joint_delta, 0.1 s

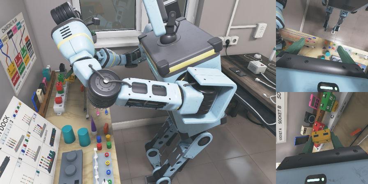R joints 40 48 -12 112 -147 72 81, 571 -397 948, 72 -4 -69, -58 -57 -58, 53. L joints 120 2 -60 74 -60 115 -90, 393 -39 1232, -40 -18 -90, -8 98 -16, 110. Torso joints 453. Base. Camera 381 716 1580, -19 -79 -58, -98 22 2

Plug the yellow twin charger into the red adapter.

R577500383482476476332490 B500500500
